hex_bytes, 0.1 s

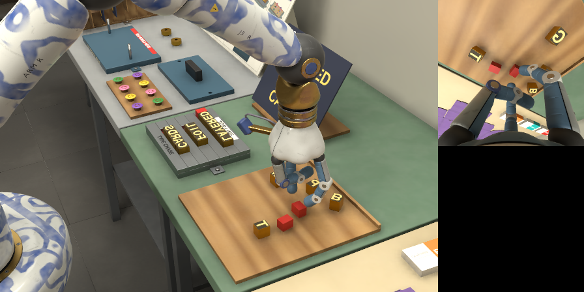R 100 641 826, 0 100 0, 84 0 54, 35, tips 0 28 102, 21 12 147, -21 13 146. Base. Camera 689, -2 54 84, 100 4 0

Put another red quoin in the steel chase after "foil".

801805835800801857C08800800800800800800800800800800800800
